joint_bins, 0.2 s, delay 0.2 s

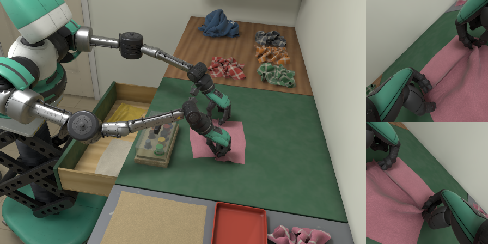R joints 85 11 -48 42 46 -63 7, 768 -122 855, 1 1 -100, 97 24 1, 0, tips 18 45 121, 24 58 125, 5 54 124, -10 43 56, -22 42 51. L joints 99 11 -88 43 69 -54 28, 763 69 856, 2 0 -100, -99 16 -2, 28, tips 14 -14 125, 24 -57 126, 7 -55 126, -10 -40 66, -22 -39 60. Torso joints 168. Base. Camera 734 -998 1643, -8 79 -60, 99 14 5

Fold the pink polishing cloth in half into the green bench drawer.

128 128 128 128 128 128 128 0 128 128 128 128 128 128 128 128 128 128 128 128 128 128 128 128 125 129 123 129 129 125 16 128 128 128 128 131 127 128 130 127 128 128 128 128 128 128 128 128 128 128
